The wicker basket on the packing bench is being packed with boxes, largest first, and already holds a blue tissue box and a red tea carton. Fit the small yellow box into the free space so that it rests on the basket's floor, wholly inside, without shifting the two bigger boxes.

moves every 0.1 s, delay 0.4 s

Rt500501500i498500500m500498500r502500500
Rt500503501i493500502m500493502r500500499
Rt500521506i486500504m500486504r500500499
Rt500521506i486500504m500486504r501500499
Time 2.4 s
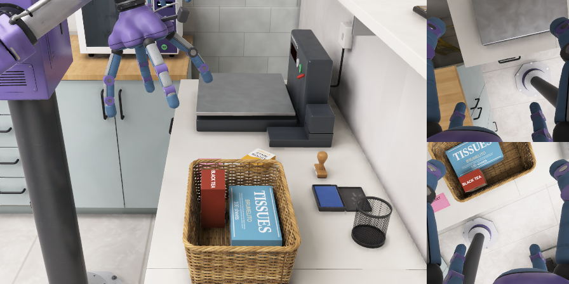C529 R471598482527595486410520462195t500390679i609500679m500609679r391500679 L462596707536593493549474417195t500610679i610500679m500390679r390500679

Rt500521505i486500503m500486503r503500500
Rt500524503i486500503m500486503r504500501
Rt500528500i486500502m500486502r504500500
Rt500528499i486500502m500486502r504500501
Rt500527496i486500501m500486501r504500500
Rt500526493i486500500m500486500r503500500
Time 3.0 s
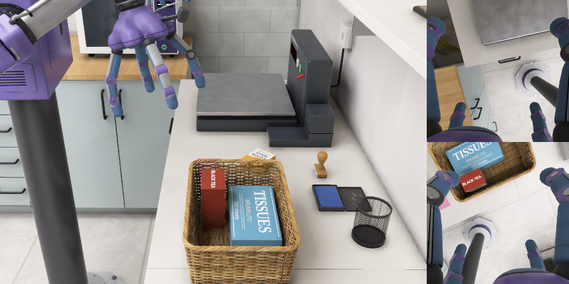C529 R471598482527595486410520462162t500412685i594500683m500594683r393500678 L462596707536593493549474417195t500610679i610500679m500390679r390500679

Rt500526492i486500500m500486500
Rt500525490i486500500m500486500
Rt500522490i486500499m500486499
Rt500519491i486500499m500486499
R506504502501499499500t500516492i486500498m500486498
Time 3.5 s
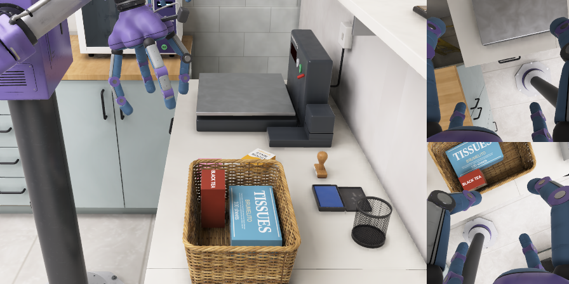C529 R471598482527595486410520462098t500455683i573500685m500573685r399500679 L462596707536593493549474417195t500610679i610500679m500390679r390500679

R517511506503497497500t500514493i487500498m500487498
R528514507507495495500t500513493i487500497m500487497
R536514505510493494500t500513492i487500496m500487496
R541512504512493493500t500513492i488500497m500487496
R546512501515492493500t500514486i489500497m500487496
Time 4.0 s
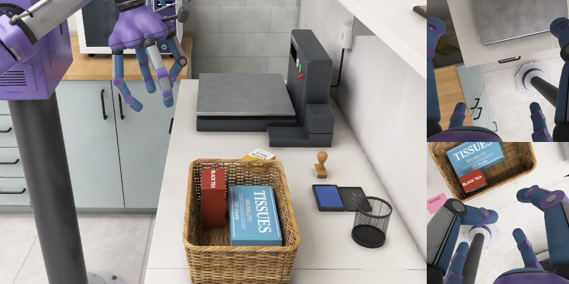C529 R472599482528595486410521462043t500489668i552500684m500552684r400500679 L462596707536593493549474417195t500610679i610500679m500390679r390500679

R551512497518491493500t500515485m500488495
R551515493519490493500t500514486m500488495
R548518491519490493500t500513485m500488494
R543523490519490492500t500512484m500488494
R539527490518490490500t500509487m500489494
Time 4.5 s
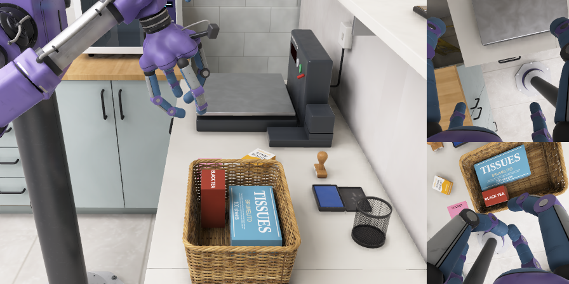C529 R491606485538592509418538457002t500511655i534500680m500533679r400500679 L462596707536593493549474417195t500610679i610500679m500390679r390500679

R535531490517492488500t500505490m500489493
R531534491517493486500t500502494m500489493
R527534492515495483500t500501495m500489493
R523532493514499481500t500501494m500490492
R519527496512503480500m500490492
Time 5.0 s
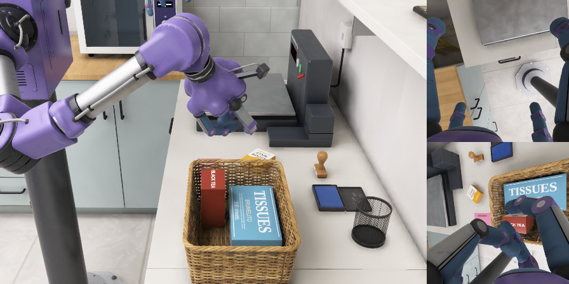C529 R515617482543577547433562460000t500531631i530500679m500515671r400500679 L462596707536593493549474417195t500610679i610500679m500390679r390500679

R517522498511506480500t500502497m500490492
R515516501510508480500m500491491
R513510504509511481500t500501500m500491491
R511504508509514483500m500491491
R509501512510516485500m500491491
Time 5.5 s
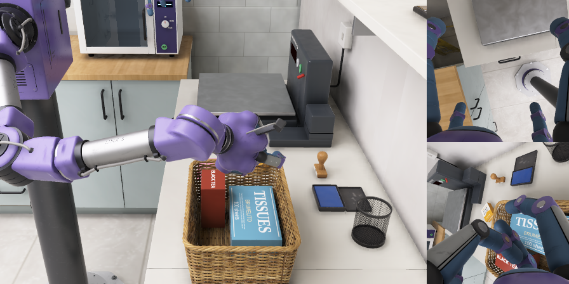C529 R529633480558546567458588476000t500533622i530500679m500504662r400500679 L462596707536593493549474417195t500610679i610500679m500390679r390500679

R507499514511517488500m500491491
R505498515511518491500m500492491
R502498516512519494500m500492491
R500500516512520497500m500492491
R496503516512520501500m500492491
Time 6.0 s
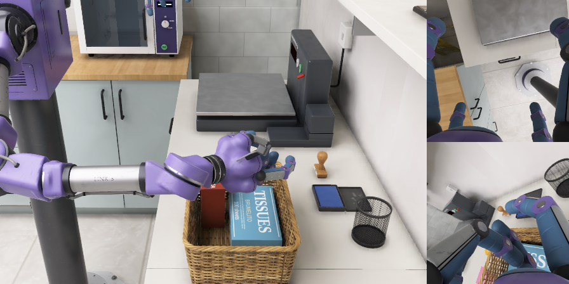C529 R537636483581512558486599498000t500534620i530500679m500500656r400500679 L462596707536593493549474417195t500610679i610500679m500390679r390500679

R493504516512519503500m500492491
R490505517511519506500m500492491
R488506517511518509500m500493491
R485508519510517512500m500493491
R482508521509515514500m500493491
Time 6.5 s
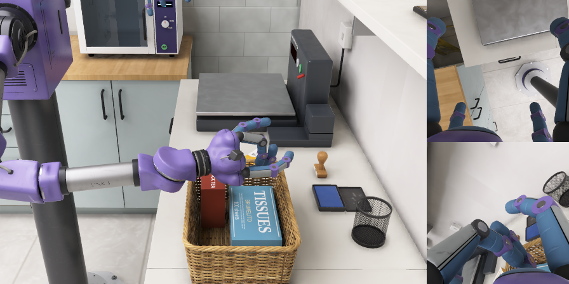C529 R539636489595496530498598520000t500534619i530500679m500498651r400500679 L462596707536593493549474417195t500610679i610500679m500390679r390500679

R481507523508513516500m500493491
R481505524507511518500m500493491
R483503525505509518500m500493491
R485501525504506518500m500493491
R489501526503504519500m500493491
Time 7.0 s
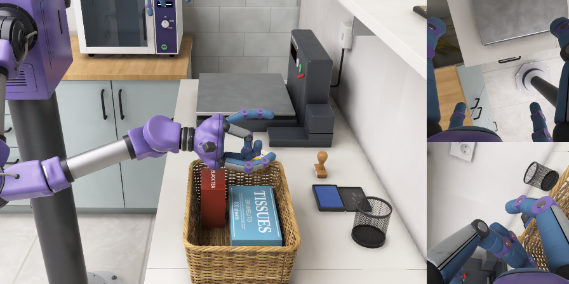C529 R532640498599511496492590542000t500534618i530500679m500496645r400500679 L462596707536593493550475417195t500610679i610500679m500390679r390500679

R495501529502502520500m500494490
R502503532502500521500m500494491
R509507534501498522500
R514511536500496522500
R517516541500495522500
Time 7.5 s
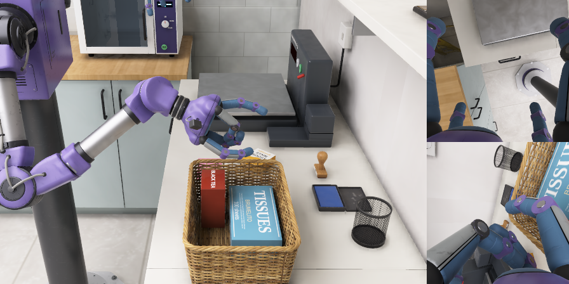C529 R522643512589543484471580553000t500534617i530500679m500495642r400500679 L462596707536593493550475417195t500610679i610500679m500390679r390500679

R518522545499495522500
R516529547498495522500
R512534548498496523500
R507541544497499522500
R502545540496502521500
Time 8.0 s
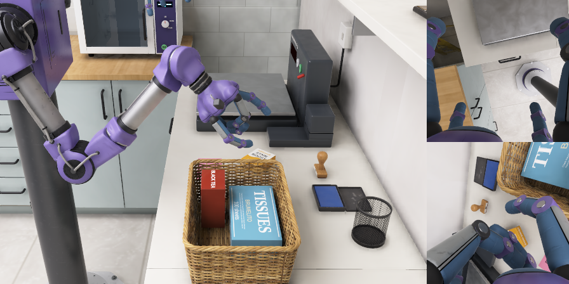C529 R526649531567573490441562552000t500535617i530500679m500496641r400500679 L462596707536593493550475417195t500610679i610500679m500390679r390500679

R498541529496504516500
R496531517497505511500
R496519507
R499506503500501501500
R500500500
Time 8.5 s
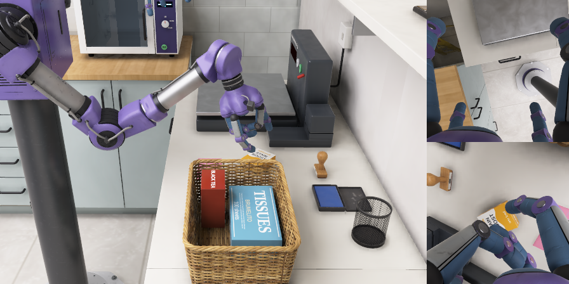C529 R531667553536593489419537546000t500535617i530500679m500495641r400500679 L462596707536593493550475417195t500610679i610500679m500390679r390500679

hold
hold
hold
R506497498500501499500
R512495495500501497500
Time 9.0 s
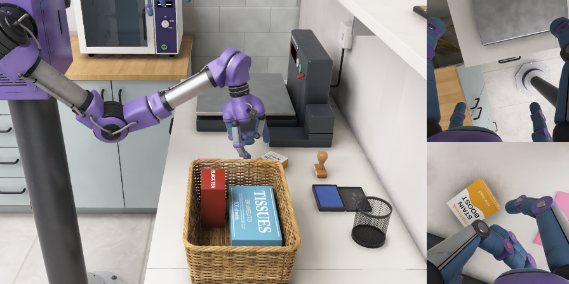C529 R529678560522596484417527550000t500535616i530500679m500495640r400500679 L462596707536593493549474417195t500610679i610500679m500390679r390500679

R519497492497502494500
R522501491495504493500
R518503492494504493500
R512503493495502494500
R505502497497501497500
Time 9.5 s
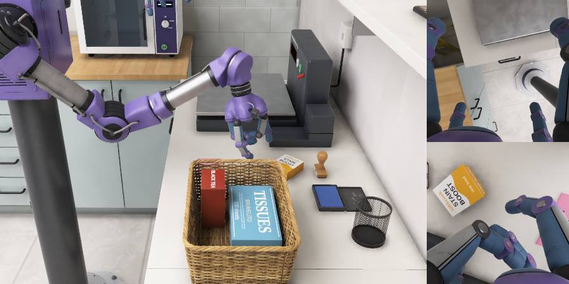C529 R532677559524596484419529550000t500535616i530500679m500495640r400500679 L462596707536593493549474417195t500610679i610500679m500390679r390500679

hold
hold
R500500500
R501500499
R506499498502499502500
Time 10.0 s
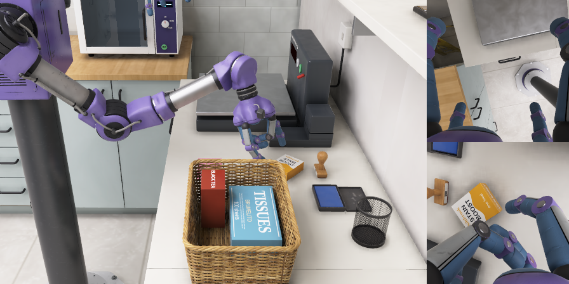C529 R540678555532592475424540552000t500535616i530500679m500495641r400500679 L462596707536593493549474417195t500610679i610500679m500390679r390500679

R512498496504499504500
R518499492506498507500m500494492
R521500490507498509500
R517500490507499507500
R510499493505499505500
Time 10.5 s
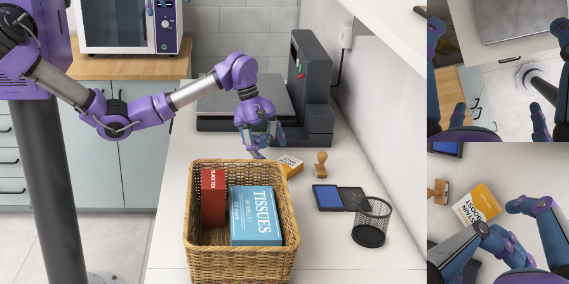C529 R540678555531592476424539551000t500535616i530500679m500495640r400500679 L462596707536593493549474417195t500610679i610500679m500390679r390500679

R504500496503499503500
hold
hold
hold
R501507500
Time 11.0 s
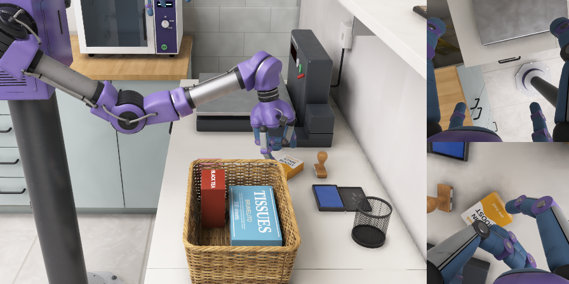C529 R548678551520597486419525553000t500535616i530500679m500495640r400500679 L462596707536593493549474417195t500610679i610500679m500390679r390500679

R502514499
R502517498
R502516499m500494492
R502513499
R502510499
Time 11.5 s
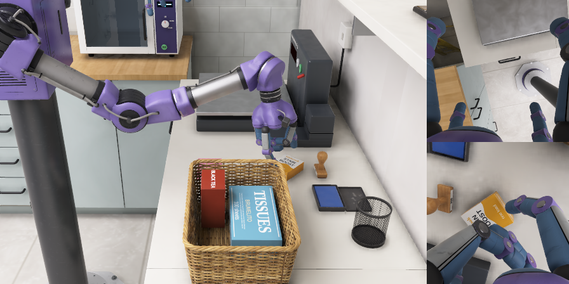C529 R549679550519597488418522553000t500535616i530500679m500495640r400500679 L462596707536593493549474417195t500610679i610500679m500390679r390500679

R501505499
hold
hold
hold
Ri494500500r507500501
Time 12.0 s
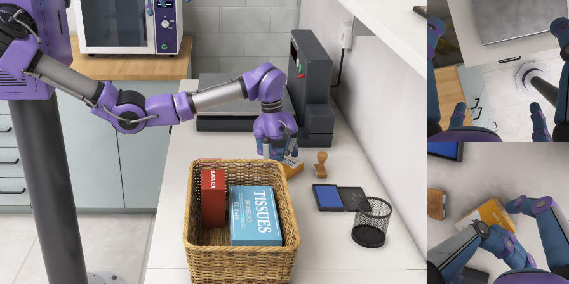C529 R550686550518597487418522553000t500535616i530500679m500495640r400500679 L462596707536593493549474417195t500610679i610500679m500390679r390500679

hold
Ri494500500r507500500
Ri494500500r506500500
Ri494500500r505500500
Ri494500500r505500500
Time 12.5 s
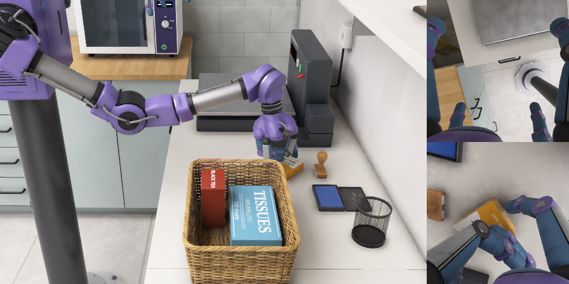C529 R550687550519597487418522553000t500535615i530500679m500494639r400500679 L462596707536593493549474417195t500610679i610500679m500390679r390500679

Ri494500500r505500500
Ri494500499r505500499
Ri494500499r505500499
Rt500499505i494500499r506500500
Rt500499504r510500501
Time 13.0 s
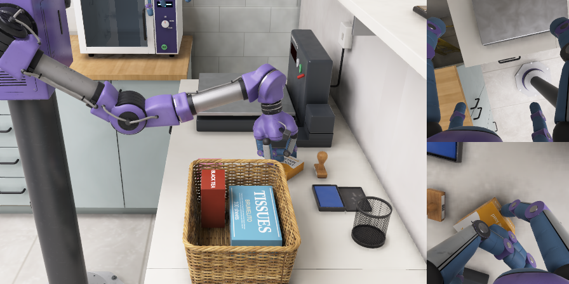C529 R550687550519597487418522553000t500535616i520500679m500494640r411500679 L462596707536593493549474417195t500610679i610500679m500390679r390500679

Ri494500499r513500501
R500499500500501500500i493500498r513500501
R497494500t500500506r513500501
R494485498500501500500
R486471495500503500500
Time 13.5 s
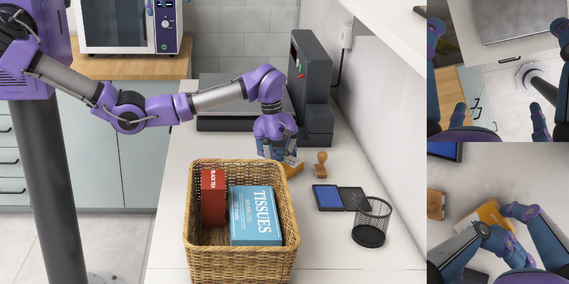C529 R550687550519597487418523553000t500535616i519500681m500495640r412500678 L462596707536593493549474417195t500610679i610500679m500390679r390500679

R480459491500505499500
R481454486500506497500
R486453481501507495500
R490454476502509493500
R492456472503509491500
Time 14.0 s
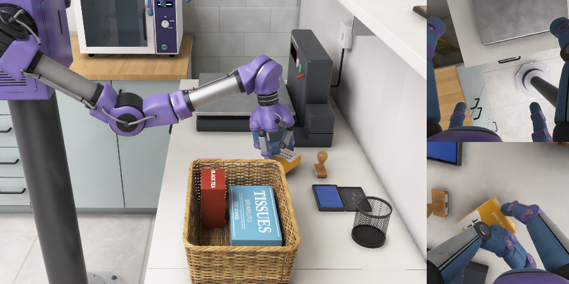C529 R546678548519597487420523556000t500535616i521500683m500495640r415500679 L462596707536593493549474417195t500610679i610500679m500390679r390500679

R495460465504510491500
R496466459504510492500
R495477454503510493500
R492487451502510495500
R490497449502510497500
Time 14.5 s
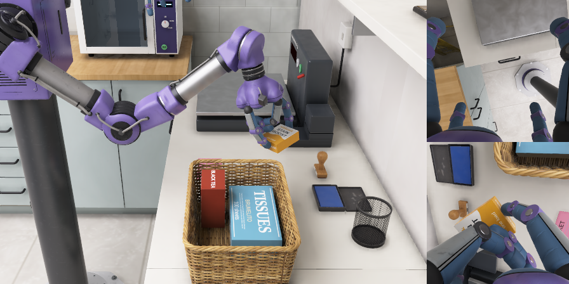C529 R539653536530594486433531567000t500535616i521500683m500495640r415500679 L462596707536593492549474417195t500610679i610500679m500390679r390500679

R488503449501510499500
R485508450500510501500
R482510452499509502500
R480511453499509502500
R479510453499510502500
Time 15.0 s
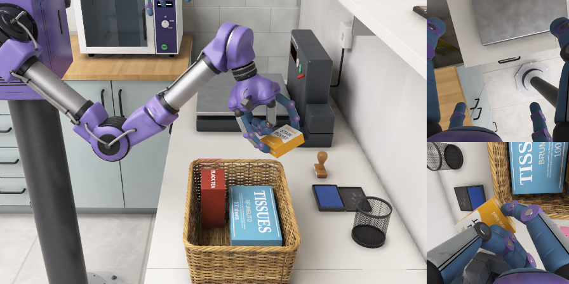C529 R536645514537592485449534579000t500535616i521500683m500495640r415500679 L462596707536593492549474417195t500610679i610500679m500390679r390500679

R477507453499511502500
R476504454499511502500
R476499454500512502500
R476495454500513501500
R475495454500513501500
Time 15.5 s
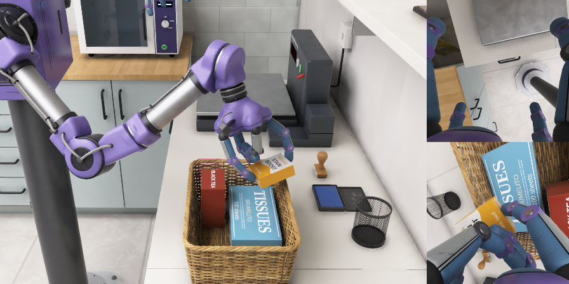C529 R525650485531592477464533587000t500536616i521500683m500495640r415500679 L462596707536593492549474417195t500610679i610500679m500390679r390500679

R476497456500511503500
R480499464499508504500
R485502475499505504500
R492502487
hold
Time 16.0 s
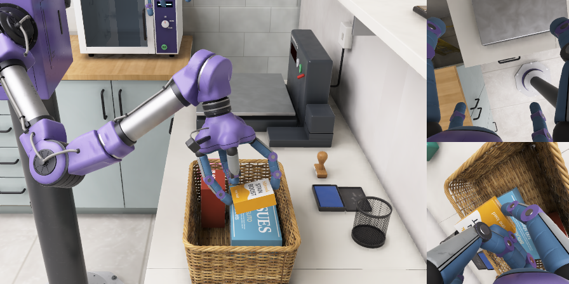C529 R511649460522593471484533593000t500535616i521500683m500495640r415500679 L462596707536593492549474417195t500610679i610500679m500390679r390500679

hold
hold
R501511495501500503500
R503522490503500506500
R504531489504501508500
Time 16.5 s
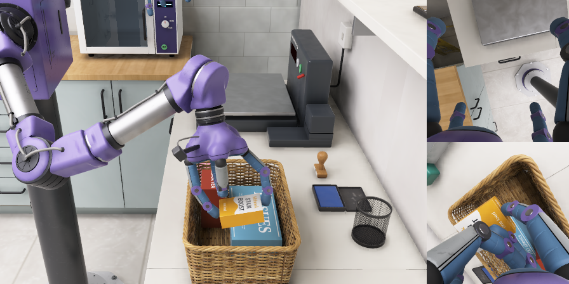C529 R506650451517594469488533594000t500536616i521500683m500495639r415500679 L462596707536593493549474417195t500610679i610500679m500390679r390500679

R503534490504501508500
R502533493504500508500
R502530496503500506500
R501527499502501504500
R500526500501500503500
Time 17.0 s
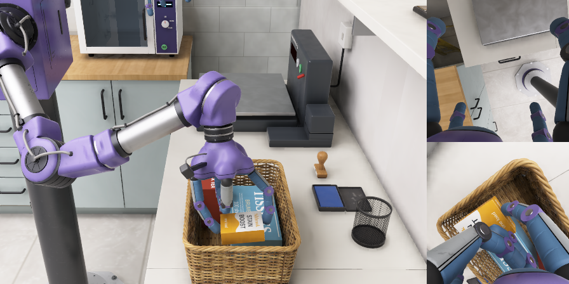C529 R507660447508596473486527595000t500536616i521500683m500495640r415500679 L462596707536593493549474417195t500610679i610500679m500390679r390500679

R500524499
R500522500
R500517500
R500513500
R500509500
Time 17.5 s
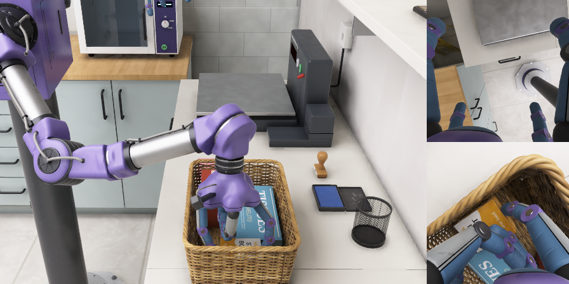C529 R507676446498598478484521596000t500536616i521500683m500495640r415500679 L462596707536593493549474417195t500610679i610500679m500390679r390500679

R500507500
R500504500
hold
hold
Ri505500500r494500500
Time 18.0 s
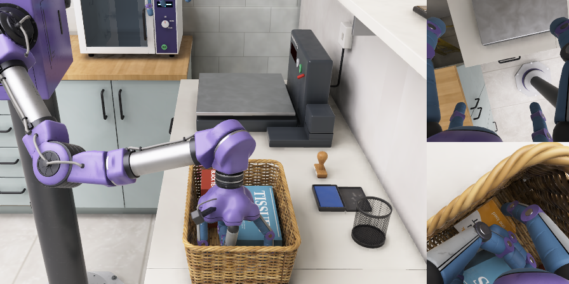C529 R507683446498598478484521596000t500536616i521500683m500495640r415500679 L462596707536593493549474417195t500610679i610500679m500390679r390500679

Ri506500500r492500499
Rt500498504r491500499
Rt500498503i506500500
Ri506500500r499500500
Rt500499505i506500500m500494492
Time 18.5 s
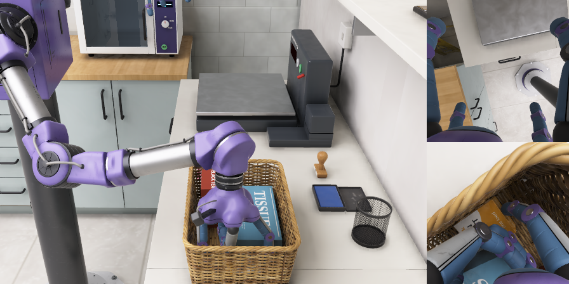C529 R507684446498598478484522596000t500535616i523500683m500495640r413500679 L462596707536593493549474417195t500610679i610500679m500390679r390500679

Ri505500500r501500501
Rt500500506i503500499
Rt500500507m500494492
Ri500500499
Ri499500498
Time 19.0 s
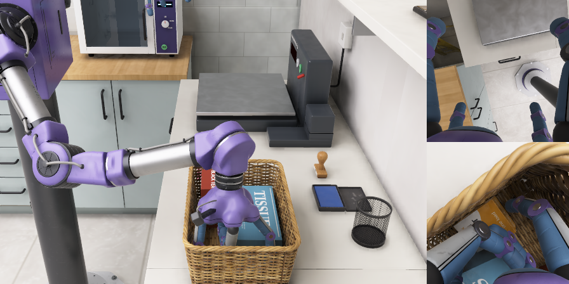C529 R507684446498598478484522596000t500534615i531500683m500494639r407500678 L462596707536593493549474417195t500610679i610500679m500390679r390500679

Ri498500498
Ri498500498
R500496500t500499507
R500490500i499500499
R500481500
R500474500
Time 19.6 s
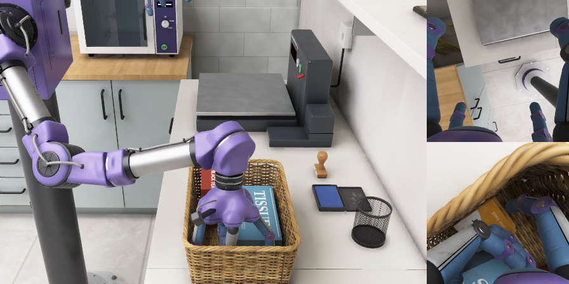C529 R507684446498598478484522596000t500536615i531500680m500493638r407500679 L462596707536593493549474417195t500610679i610500679m500390679r390500679

R500467500499500498500
R500464501498500496500
R498459504497500493500
R497456508496500491500
R495454512495499490500
